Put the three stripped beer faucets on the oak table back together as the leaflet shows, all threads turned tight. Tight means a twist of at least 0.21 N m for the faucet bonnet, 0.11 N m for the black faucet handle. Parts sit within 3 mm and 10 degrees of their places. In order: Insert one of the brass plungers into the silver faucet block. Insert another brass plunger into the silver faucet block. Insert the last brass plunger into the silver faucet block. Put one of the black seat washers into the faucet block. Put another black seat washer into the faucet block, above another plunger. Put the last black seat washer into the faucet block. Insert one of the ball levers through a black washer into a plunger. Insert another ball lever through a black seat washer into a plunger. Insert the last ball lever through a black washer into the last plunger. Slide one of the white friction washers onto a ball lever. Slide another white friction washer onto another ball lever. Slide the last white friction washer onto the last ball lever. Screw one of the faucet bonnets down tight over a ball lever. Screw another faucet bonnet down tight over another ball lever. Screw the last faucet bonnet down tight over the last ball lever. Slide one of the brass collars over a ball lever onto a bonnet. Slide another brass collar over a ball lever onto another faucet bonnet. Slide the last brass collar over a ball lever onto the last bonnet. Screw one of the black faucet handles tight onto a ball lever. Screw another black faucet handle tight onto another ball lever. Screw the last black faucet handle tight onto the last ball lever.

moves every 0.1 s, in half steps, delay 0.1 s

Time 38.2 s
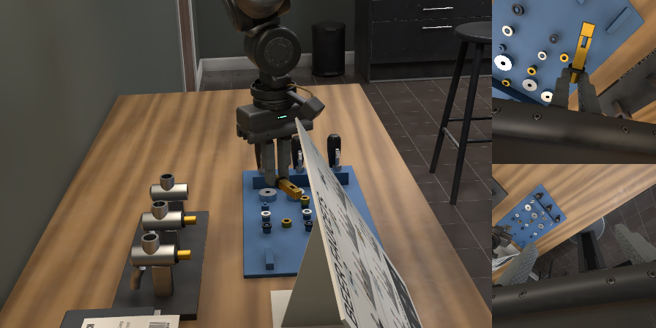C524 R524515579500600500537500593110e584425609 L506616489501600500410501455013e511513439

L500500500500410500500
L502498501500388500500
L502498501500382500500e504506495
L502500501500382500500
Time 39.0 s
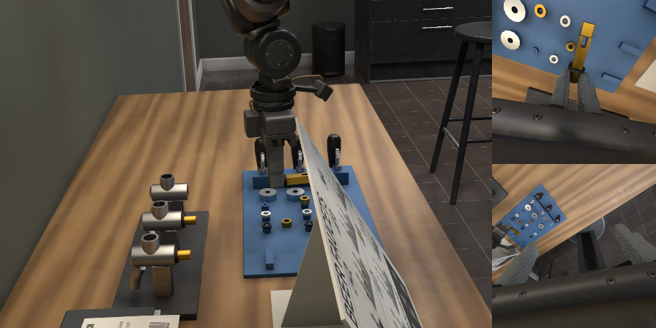C524 R524515579500600500537500593110e584424609 L505617490500600500524500403013e513516437

L500498500500380500500
L501498503500380500500
L502500501501382498500
L500500500501382498500
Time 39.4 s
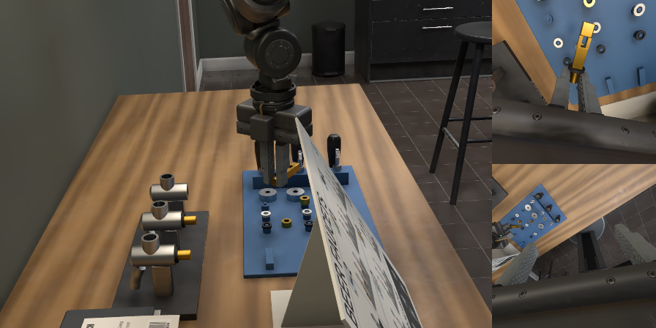C524 R524515579500600500537500593110e584425609 L505617490499600500588500453013e513518437

L501500498500382500500e503506499
L500498500500382500500
L501498503500380500500
L502498501500378500500e503506499
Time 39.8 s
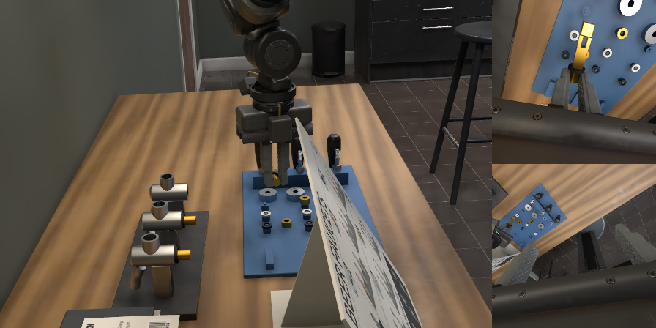C524 R524515579500600500537500593110e584425609 L505617490500600500590500543013e514520436

L500500500500388500500
L492496504500426500500
L484492505500464500500
L474488511500478500500
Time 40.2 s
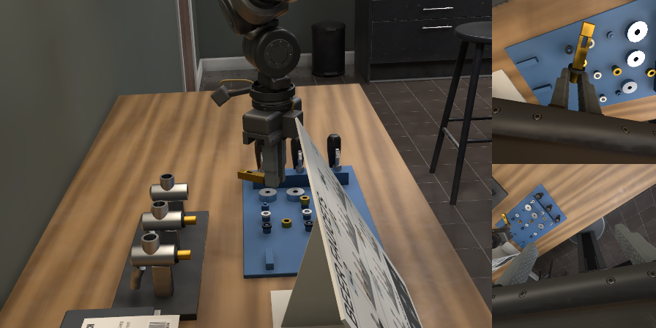C524 R524515579500600500537500593110e584425609 L505617490500600500548500588013e514520437

L466488515500476500500
L459492517500470500500
L455500517500468500500
L459510517500466500500e486502525
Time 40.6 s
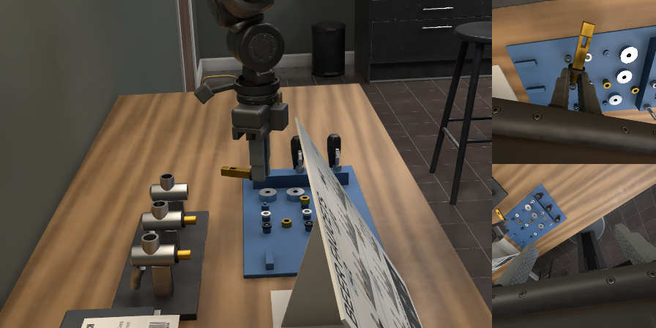C524 R524515579500600500537500593110e584425609 L498615492500600500532500595013e512520440

L466518515499470502500e488506524
L472522510501474503500e492510519
L479524508499478502500
L486522504500484500500
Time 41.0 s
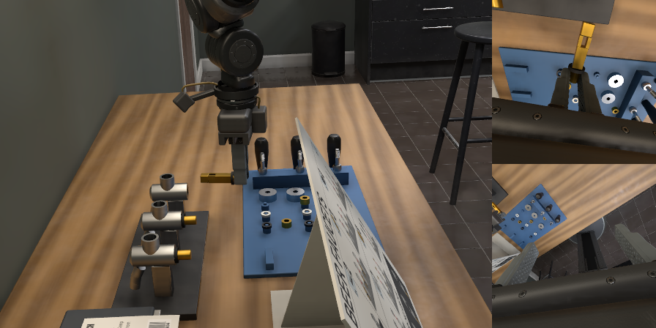C524 R524516579500600500537500593110e584425609 L491618495500600500511500599013e509521445

L492520504500488500500
L497514501
L499508502
L500502500
